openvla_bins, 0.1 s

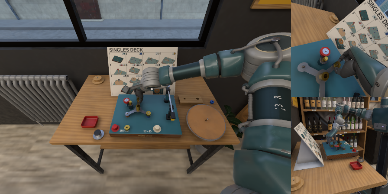R -36 8 639, 2 70 71, -47 -62 62, 10, tips 15 30 124, 16 65 125, 6 45 63, -10 43 56, -22 42 51. Base. Camera 1345, 0 -70 -71

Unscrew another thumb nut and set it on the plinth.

128 128 128 128 123 123 0 128 128 128 128 128 128 128 128 128 128 128 128 128 128 128 128 128 128
